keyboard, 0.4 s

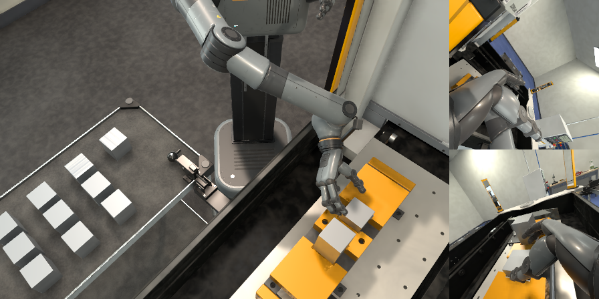R 281 930 416, 57 50 -65, -71 -9 -70, 75, tips 16 1 124, 28 92 125, 6 92 125, -13 40 66. L 141 531 731, -51 -6 -86, -84 -21 51, 96, tips 17 13 122, 29 -106 123, 6 -107 125, -18 -107 121. Camera 1987, -4 85 53, 100 5 0

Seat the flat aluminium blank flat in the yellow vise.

R> a40 r60 w44 i7 e1 j2 z19 thumb 0 -8 -1 index 1 7 1 middle 0 8 0
